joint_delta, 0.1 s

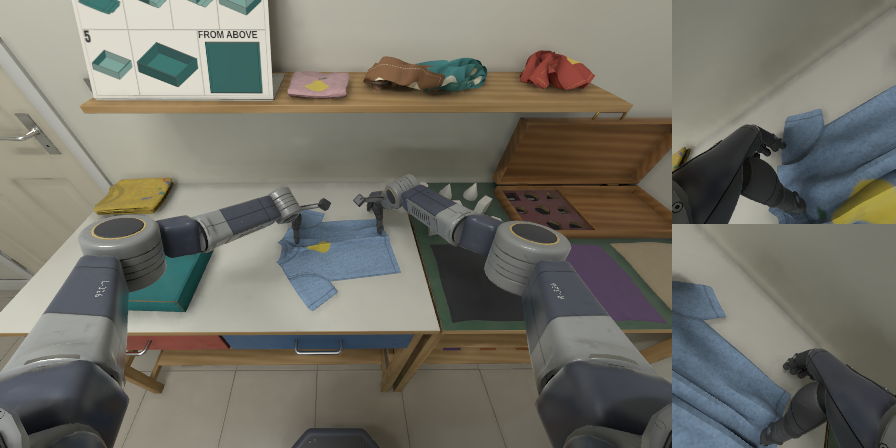R joints 12 73 -93 32 72 -38 18, 734 -130 830, 1 0 -100, 98 18 1, 89, tips 15 -4 125, 21 100 125, 4 100 125, -13 100 121, -28 100 104. L joints 17 76 -103 52 50 -50 67, 688 128 830, 1 0 -100, -98 -18 -1, 78, tips 15 -3 127, 20 -94 128, 4 -98 125, -12 -96 122, -27 -93 108. Torso joints 582. Base. Head 0 46. Camera 116 0 1445, 69 0 -72, 0 -100 0

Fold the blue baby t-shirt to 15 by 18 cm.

R507500498513495499514488t500508501i500495500m500497500r500496500l500498501 L503501501506502500495508t500508498i501494498m500503500r500500500l499497498 B500500500 E500499
